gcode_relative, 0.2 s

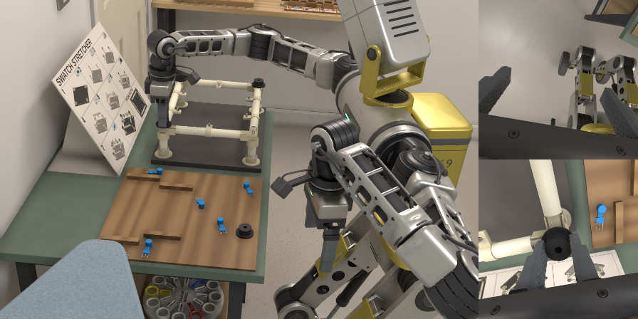R 504 -339 126, -1 0 -100, 17 99 0, 28. L 239 295 223, 0 0 -100, 0 -100 0, 110. Base. Camera 508 1121 920, -12 -84 -53, -99 11 5

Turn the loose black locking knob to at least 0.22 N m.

T1 G91 G1 X0.0 Y0.0 Z0.0 A0.0 B0.0 C-24.7 S0.0
